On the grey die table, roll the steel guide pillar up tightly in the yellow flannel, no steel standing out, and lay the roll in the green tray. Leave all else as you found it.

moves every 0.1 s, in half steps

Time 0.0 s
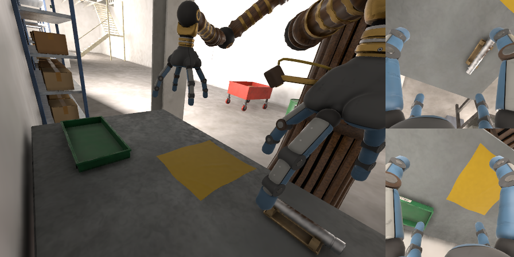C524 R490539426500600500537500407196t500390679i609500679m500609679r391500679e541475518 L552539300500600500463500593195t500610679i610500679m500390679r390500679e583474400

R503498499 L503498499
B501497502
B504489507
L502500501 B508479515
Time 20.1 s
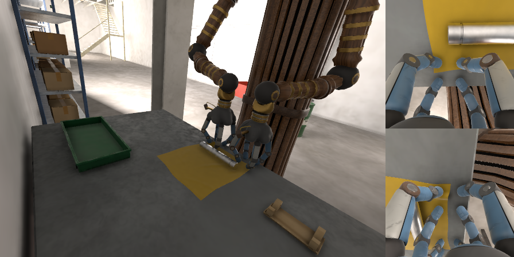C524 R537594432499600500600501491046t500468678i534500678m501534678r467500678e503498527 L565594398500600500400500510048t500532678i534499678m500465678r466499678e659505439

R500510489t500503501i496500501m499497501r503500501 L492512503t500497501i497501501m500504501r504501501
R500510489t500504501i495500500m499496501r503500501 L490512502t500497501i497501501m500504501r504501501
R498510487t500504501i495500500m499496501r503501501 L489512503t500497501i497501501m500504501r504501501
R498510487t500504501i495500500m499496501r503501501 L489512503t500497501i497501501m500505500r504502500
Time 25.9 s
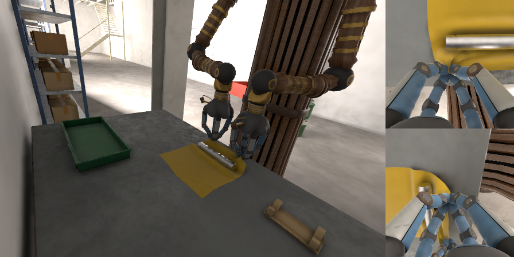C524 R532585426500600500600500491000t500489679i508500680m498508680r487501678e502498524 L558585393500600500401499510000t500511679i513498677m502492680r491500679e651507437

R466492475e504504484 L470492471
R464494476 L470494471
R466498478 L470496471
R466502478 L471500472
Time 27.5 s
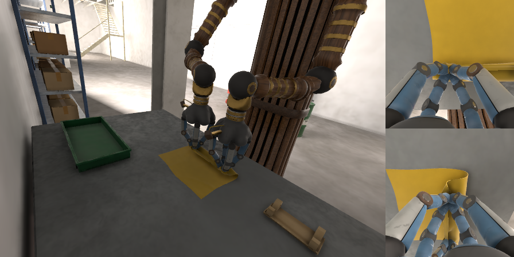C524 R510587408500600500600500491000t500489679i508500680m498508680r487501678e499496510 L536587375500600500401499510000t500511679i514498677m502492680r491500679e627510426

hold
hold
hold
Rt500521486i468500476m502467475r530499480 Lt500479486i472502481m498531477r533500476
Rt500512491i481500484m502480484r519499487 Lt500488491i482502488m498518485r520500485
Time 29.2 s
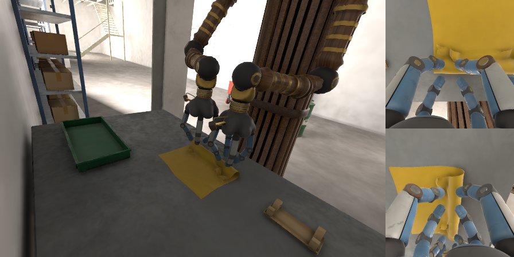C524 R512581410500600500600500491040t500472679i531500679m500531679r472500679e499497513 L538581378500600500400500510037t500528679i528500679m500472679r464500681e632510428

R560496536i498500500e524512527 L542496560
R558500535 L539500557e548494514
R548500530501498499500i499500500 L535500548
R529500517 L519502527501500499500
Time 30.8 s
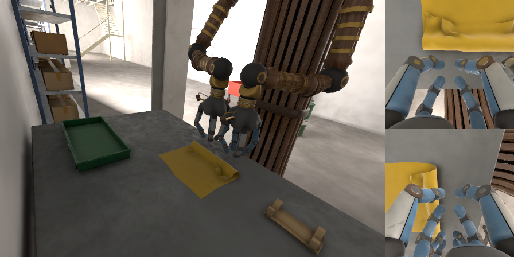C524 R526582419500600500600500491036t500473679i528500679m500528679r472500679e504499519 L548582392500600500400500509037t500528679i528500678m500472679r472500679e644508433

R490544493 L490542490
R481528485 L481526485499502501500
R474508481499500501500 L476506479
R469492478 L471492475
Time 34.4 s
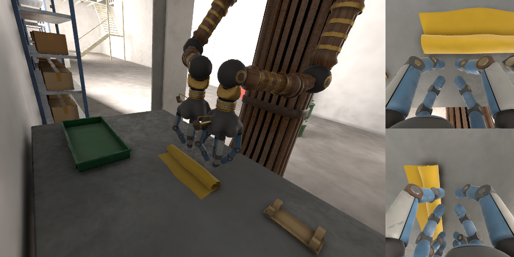C524 R505581402500600500599500490036t500472679i528500679m500527679r472500679e497494505 L527581375500600500401500511036t500528679i528500679m500472679r472500679e619509423

hold
hold
R500522500 L501524501
R496544496500498500500 L499546499500498500500
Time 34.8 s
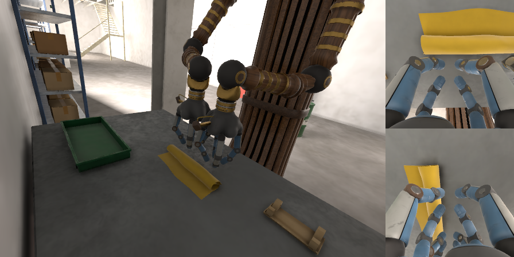C524 R505583402500600500599500490036t500472679i528500679m500527679r472500679e498495504 L527582375500600500401500511036t500528679i528500679m500472679r472500679e619509423

R489540489 L491542492
R480520483 L480522483
R476502479 L474502478
R471490478 L471490475i501500500
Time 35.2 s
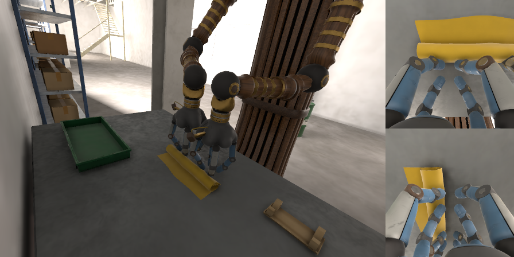C524 R501588399500600500600500491035t500473678i528500679m500527679r473500679e497493499 L524589372500600500400500510035t500527679i527500679m500472679r472500679e614509420

R469490475 L469490475t500501500
R467494474 L469494475
R467498474t500497502 L467498474
R467502474r498500501 L469502472t500503501i502500501
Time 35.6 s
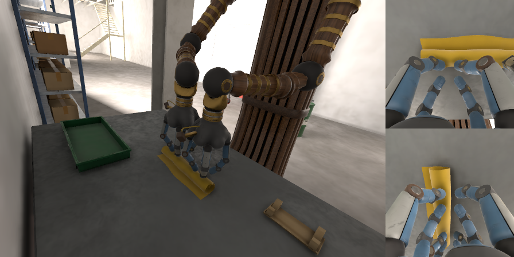C524 R493586392500600500600500490034t500474678i528500679m500527679r474500678e493489493 L516586365500600500400500510034t500526678i526500678m500472679r472500679e606507417

R469506475t500496502r498499501 L470506474
R469510475 L470510476i504500502
R470508476 L470510476t500502501i504500502
R470504476t500501500r497500502 L470506476t500500501i504500502
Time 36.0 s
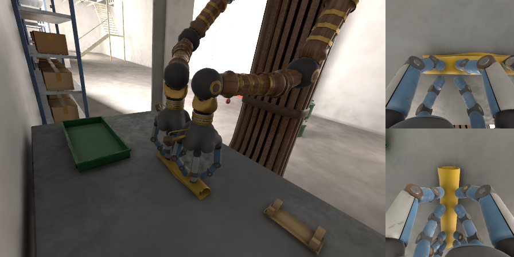C524 R486588386500600500600500491037t500470680i528500679m500527679r473499679e491486486 L508588359500600500400500510037t500529679i528500679m500472679r472500679e598504412

R469496475t500502499r499501501 L471496475t500499500
R469492475i499499500r500501500 L469490475i499500500
R467492474m498500499 L467492474
R467496474r501500499 L467496474m501501500
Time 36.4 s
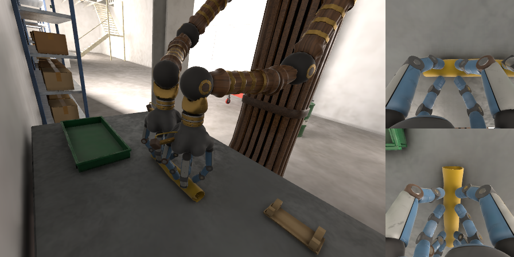C524 R479586380500600500600500491036t500472679i528501679m501528679r472500679e490481478 L501587354501600500400501510037t500528679i529500679m500472679r472499679e589501407

R466502475 L467502474r500502500
R470502476i500499500 L470502476
R483486486 L483486486
R501466501m500501501e483494512 L503468500
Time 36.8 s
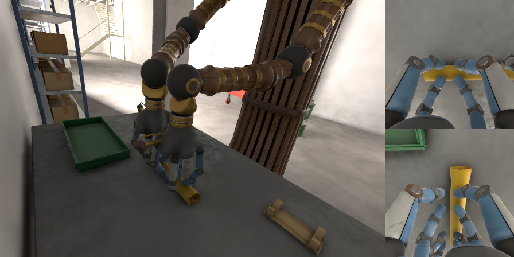C524 R473585375501600501600500491035t500472679i527499678m499527678r473500679e489477471 L495585348501600501400501510035t500528679i528500679m501473679r473501679e582497403

R530466526e485512541 L531466525
R556480549i501501500m501500500e499528558 L557480547r500499500
R567492554m501500500e511534558 L566492556
R559498546 L559498549
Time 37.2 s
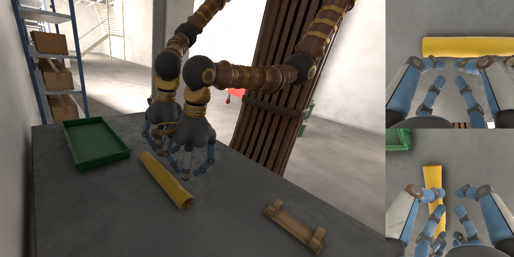C524 R480580381500600499600500490036t500473679i527500679m500528679r473500679e488482484 L503580354500600500400500510035t500528679i528500679m501473679r473500679e594503410

R534502528 L534504528
L511504508
R500502500
hold
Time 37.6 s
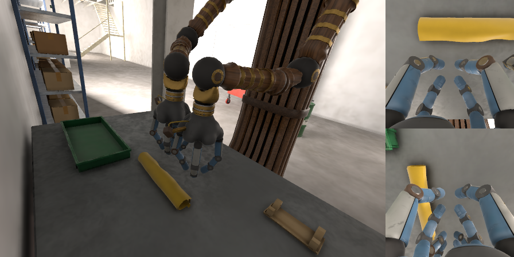C524 R486581386500600500600500490036t500473679i528500679m500528679r473500679e489485488 L509581359500600500400500510035t500528679i528500679m500473679r473500679e598505413

hold
hold
hold
hold
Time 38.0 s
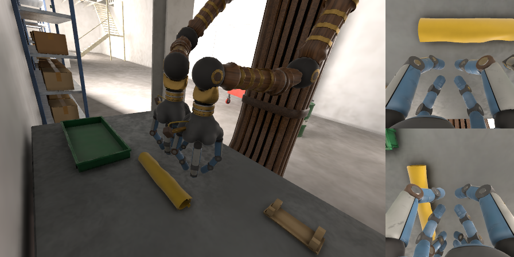C524 R486580386500600500600500491036t500473679i528500679m500528679r473500679e489485488 L509581360500600500400500510035t500528679i528500679m500473679r473500679e599505413

R486500489t500494500i506500500m500506500r494500500 L483500489t500505500i505500500m500494500r494500500
R470500474500498500500t500488500i511500500m500511500r488500500 L467500476500498500500t500511500i511500500m500488500r489500500
R463500467t500487500i513500500m500513500r487500500 L460498469t500513500i513500500m500486500r487500500
R463500467 L461500471500498500500
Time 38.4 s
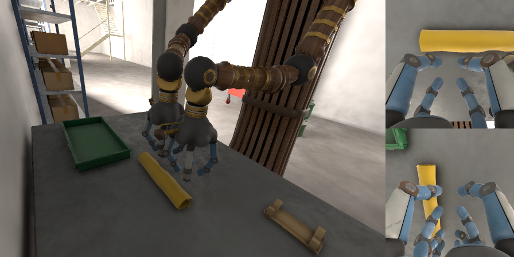C524 R481581381500600500600500491056t500462679i537500678m500537678r463500679e488481481 L503581355501600500400501509055t500538679i537500679m501463679r463500679e592502409

R463500469499498501500 L461498474499498501500
R467502471 L464500476499498501500
R474512478 L473512482
R481524485 L484526487
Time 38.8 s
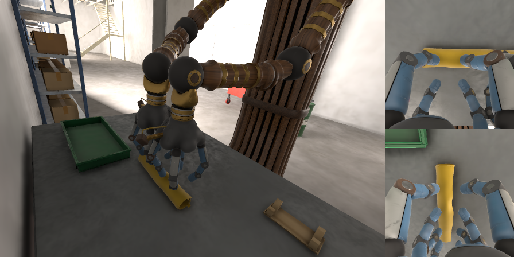C524 R474582375500600500600500492064t500458679i542500679m500542679r459500679e488476472 L495582350500600500400500507064t500542679i542500679m501458679r459500679e583497404

R491536494 L493536493
R497538500 L499538499
R503538503 L501538501
R503536503 L503536503
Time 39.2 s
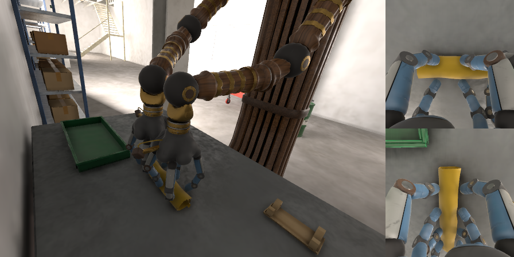C524 R472591374500600500600500492064t500458679i542500679m500542679r458500679e492476466 L494591348501600500400501507064t500542679i542500679m501458679r459500679e580495402

R501522504 L504522504
hold
hold
Rr499500501 Li500499500
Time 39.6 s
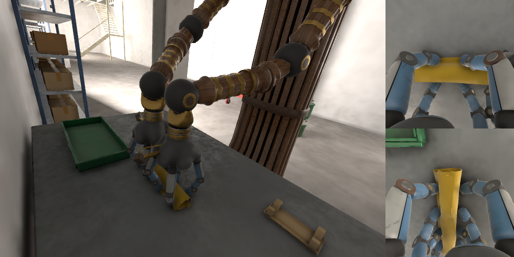C524 R472594374500600500600500492064t500458679i542500679m500542679r459500678e494476465 L494594349500600500400500507064t500542679i542500679m501458679r459500679e580495402

hold
hold
L500500500
L499500499
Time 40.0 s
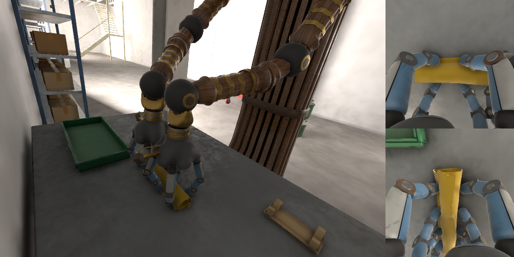C524 R472594374500600500600500492064t500458679i542500679m500542679r459500679e494476465 L494594348500600500400500508064t500542679i541500679m501458679r459500679e579495402

Li501500500
hold
Rr498499500
hold
Rt500505500i496500500m500496500r504500500 Lt500495500i496501500m499505500r505500500
hold
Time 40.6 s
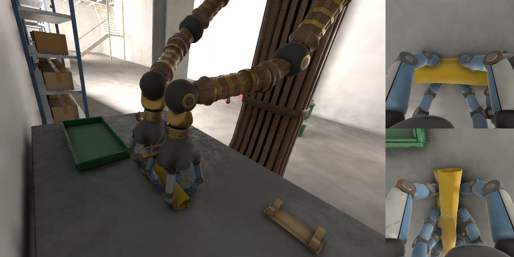C524 R472594374500600500600500492062t500459679i541500679m500541679r459500679e494476465 L493594348500600500400500508062t500541679i541500679m500459679r459500679e579495402

Rt500505500i496500500m500496500 Lt500495500i496500500m500505500r505500500
Rt500505500i496500500m500496500r505500500 Lt500495500i495500500m500505500r505500500
Rt500505500i496500500m500496500r505499500 Lt500494500m500505500r505500500
Rt500505500i496500500m500496500r506499500 Lt500499500i495500500m500506500r506500500
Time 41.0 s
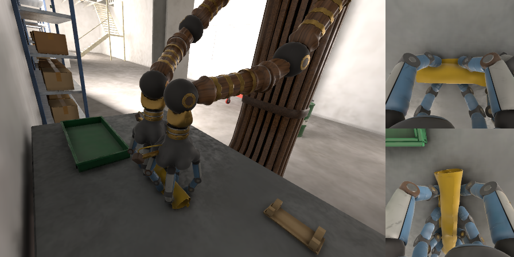C524 R472594373500600499600500492052t500465680i537501679m500536679r462501680e494476465 L493594348500600500400499508052t500536680i536500679m499464680r464499680e579495402

Rt500506499i495499500m500495500r502499499 Lt500500499i494500500m500506499r507501499
Rt500507499i494499500m500495500 Lm501507499r508501499
Rt500502499i493499499m500494499 Li498499499m501507499r503501499
Ri498499499m500493499 Lm501508499
Rt500508497i492498497m499492497r506500498 L501502501m501508499
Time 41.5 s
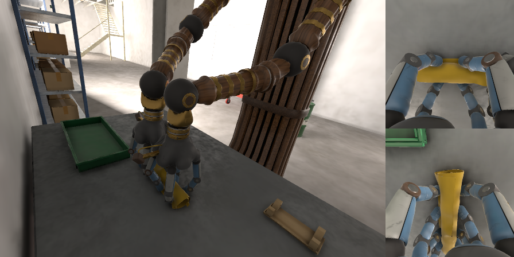C524 R472594374500600500600500493050t500465680i535501680m501534680r463500679e494476465 L493594348500600500400500508050t500538679i536502680m499468680r465500680e579495402

R501502504500500500500t500515494i483499492m499484492r515500494 Lt500495498i492498497m501508496r509500496
Rt500520491i475498488m499476488r523500490 Lt500489496i483497494m502516492r518500493
Rt500520491i474497488m499475488r523501490 Lt500483493i475497489m502524487r526500488
R503492503r520502491 L501494501t500483492i474496488m503525487r527501487
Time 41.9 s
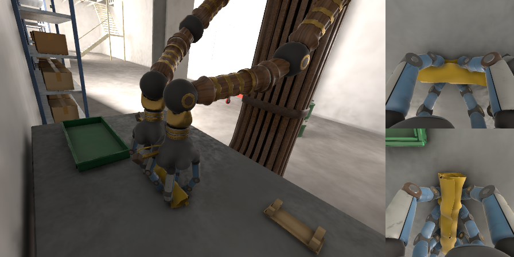C524 R472594373500600500600500493041t500470678i530508677m505531678r470497676e494476465 L493594348500600500400500508044t500536679i532505678m496472678r468498679e579495402

R501480504i479492490r517503492 L504482501m504523488
R499466504i480490490r516504492 L504466499
R497454506t500515493m494479490 L504454499
R497450506e476488510 L506450500t500486494
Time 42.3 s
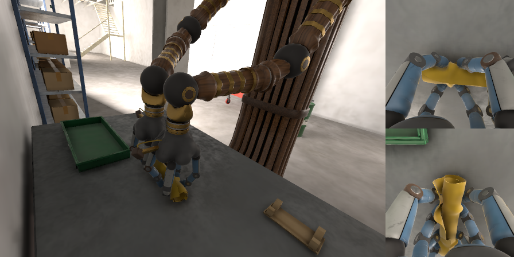C524 R473589373500600500600500493035t500474677i526511676m505528677r473496675e491477468 L493589349500600500400500507038t500534677i527510676m492476676r472494677e581496403

R497446506i481489491 L506448500
R496444504 L501444499
R494446503m495479489 L501444499
R494456503r514505494 L503456497t500486494
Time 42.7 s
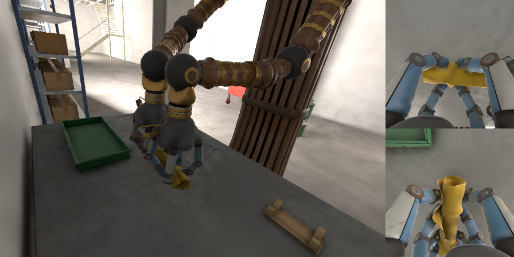C524 R473581374500600499600500493031t500476677i525510676m505527677r475495674e487476473 L493581349500600500400500507037t500533678i526511676m492476676r472494677e582497404

R496474504t500512494m495480490 L504474499
hold
Ri488494494r510503495 L503494500t500486494m509520490
R499492501r509502496
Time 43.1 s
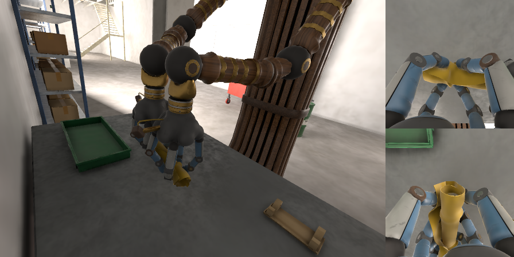C524 R472577374500600500600500493013t500485673i514503671m502517673r483498672e486475473 L493577348500600500400500507036t500532677i526511675m491476677r473494677e582497404

Rt500494504i506497504m498503502r494502504 Li482489492
Rt500499502i499497501m498496499r501502501 Lr522506490
Rt500505498i491498496m498488494r510502496
Rt500509495i486499492m499484491r513501493 Lm509521489
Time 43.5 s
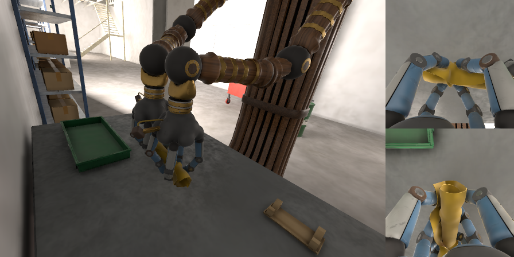C524 R472577374500600500600500493017t500482675i517501674m501519675r481499674e486475473 L494577348500600500400500507036t500532678i525510676m491476677r473494677e582497404

Rt500508496m499484492r512501494 Lt500486494r522506489
Ri490498495 Li481490491
hold
Ri490498495r509501495 Lm508522489
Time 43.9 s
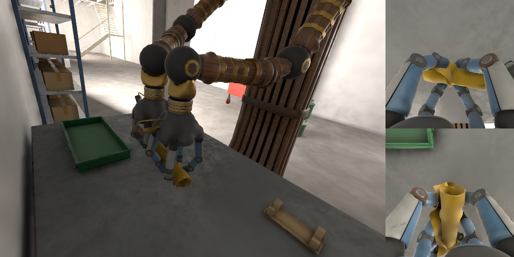C524 R472577374500600500600500493008t500487673i512502672m502515674r485499672e486475473 L493577348500600500400500507036t500531678i526510676m492475677r473493677e582497404

hold
Rt500491505i510498506m498508505r490501506 Lt500486493
Rt500496502i502498502m498499500r498501502 Lr523507489
Rt500504498i492498496m498489494r508501496
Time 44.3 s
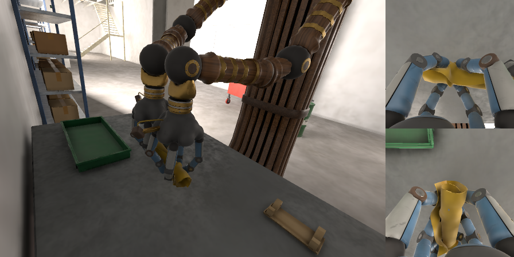C524 R472577374500600500600500493019t500481676i518502676m502520677r480499676e486475473 L494577348500600500400500507036t500532678i525510676m491476678r473493678e582497404

Rt500500503i500498503m498499502r499501503
Rm498505503
Rt500497502i502498502m498501501r496501503
Rt500508496i487498493m498486493r511501495 Lt500485493
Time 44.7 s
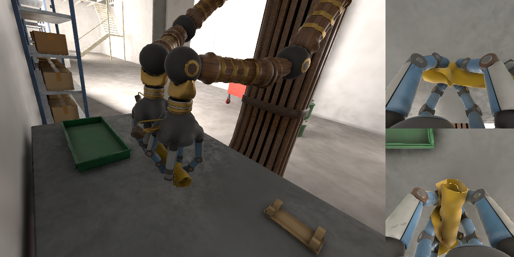C524 R472577374500600500600500493022t500480679i520502680m501522679r479499679e486475474 L494577348501600500400501507036t500532678i525510676m491476678r473493678e582497404

Rt500515492i477498487m499476488r520501489 Lm509522488
Rt500516491i476498486m498475486r522501487
Rr517501490
Ri483497490
